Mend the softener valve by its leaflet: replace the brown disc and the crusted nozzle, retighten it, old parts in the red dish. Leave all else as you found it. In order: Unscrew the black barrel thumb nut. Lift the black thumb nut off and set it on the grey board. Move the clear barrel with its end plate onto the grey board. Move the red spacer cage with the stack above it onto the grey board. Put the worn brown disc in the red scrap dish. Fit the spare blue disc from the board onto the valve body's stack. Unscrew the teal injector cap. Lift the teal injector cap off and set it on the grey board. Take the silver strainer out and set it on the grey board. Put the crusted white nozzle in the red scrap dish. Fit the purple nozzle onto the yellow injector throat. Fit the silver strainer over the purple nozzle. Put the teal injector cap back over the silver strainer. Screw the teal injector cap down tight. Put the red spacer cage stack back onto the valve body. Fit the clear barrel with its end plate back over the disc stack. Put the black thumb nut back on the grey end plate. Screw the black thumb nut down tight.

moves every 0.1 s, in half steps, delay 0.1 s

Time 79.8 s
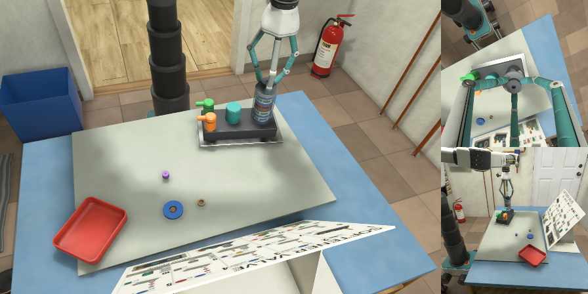C549 R537625415500600500570500428034t500476699i518512699m479512699e448545405

R500498503500640500500t500499500
R500498503500644500500m499500499e496518501
R501498501500646500500t500499500i503501500
R501498501500646500500i503501501m499501500
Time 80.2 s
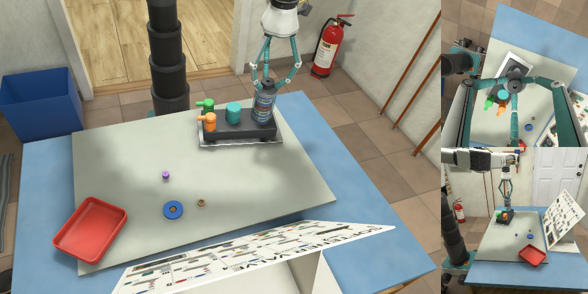C549 R537625415500600500481500402038t500474699i521513699m477513699e448548405

R501498501500646500500
R501498504500644500500t500499501i502501501
R501500504500644500500i501500500
R501500501500644500500
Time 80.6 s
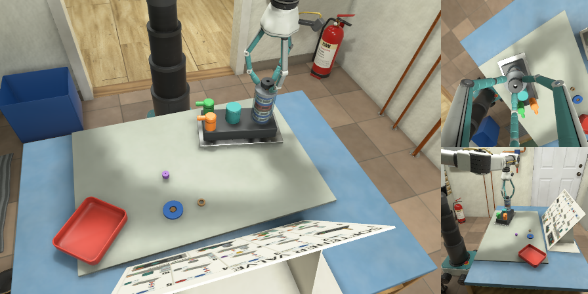C549 R537625415500600500413500451041t500473700i523514699m477514699e448549405

R501498501500646500500
R501498501500646500500
R500498503499644501500
R500500503499644501500
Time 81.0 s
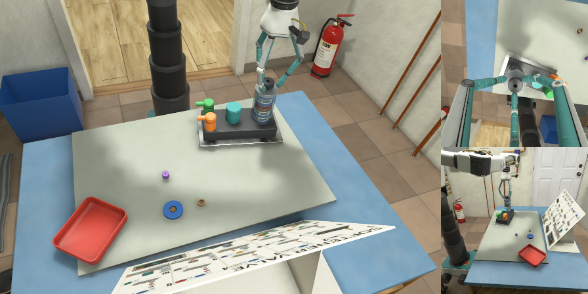C549 R537625414500600500403500526041t500473700i523513699m477514699e448551406

R501498504499644501500e503520506
R503498503500646500500
R501498504500646500500
R501498501500646500500
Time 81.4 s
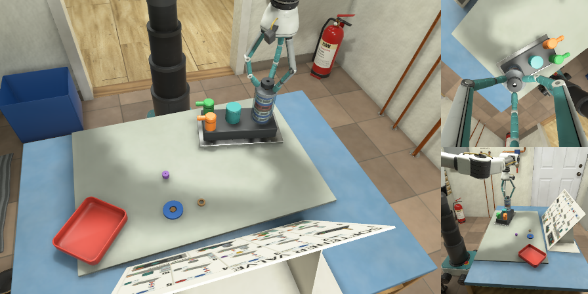C549 R537625415500600500458500591041t500473700i523513699m477514699e448555406

R500498503500644500500
R501498501500644500500
R501498504500644500500
R503500503499644501500
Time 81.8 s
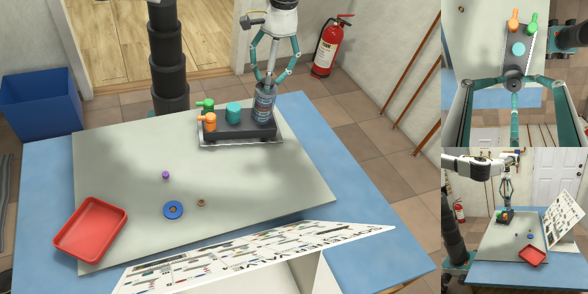C549 R537625415500600500542500591041t500473700i523513699m477514699e448557407

R503498503499636501500
R500498503500596500500
R500498503500550500500
hold
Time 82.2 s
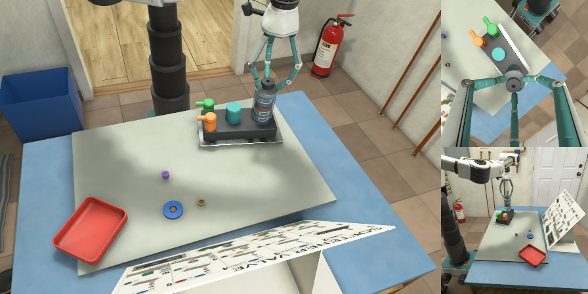C549 R537625415500600500588500548041t500473700i523513699m477514699e448560408

hold
hold
Rt500503500i498499500m502499500
Rt500506500i496498500m504498500
R501498501500498500500
